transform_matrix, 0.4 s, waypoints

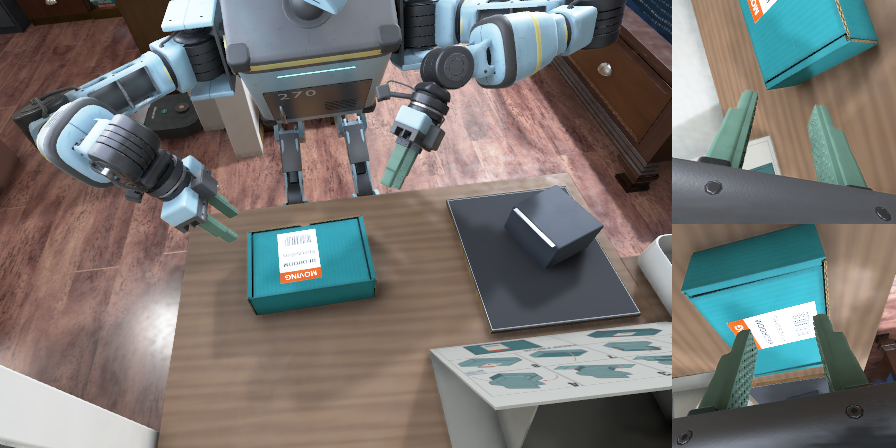R 523 -193 162, 2 43 -90, -100 0 -2, 44. L 487 104 174, 53 -52 -67, -48 47 -74, 40. Base. Camera 965 -25 708, -60 2 -80, 13 99 -7
right matrix: 0.004 -1.000 0.017 0.523 -0.902 0.003 0.432 -0.193 -0.432 -0.017 -0.901 0.162; gripper: 0.044
left matrix: -0.702 -0.477 0.529 0.487 -0.712 0.471 -0.521 0.104 -0.001 -0.742 -0.670 0.174; gripper: 0.040
base: 0.000 0.000 0.000

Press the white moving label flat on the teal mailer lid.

right matrix: 0.004 -1.000 0.014 0.522 -0.902 0.003 0.431 -0.222 -0.431 -0.014 -0.902 0.177
left matrix: -0.702 -0.477 0.529 0.487 -0.712 0.471 -0.520 0.104 -0.001 -0.742 -0.671 0.174
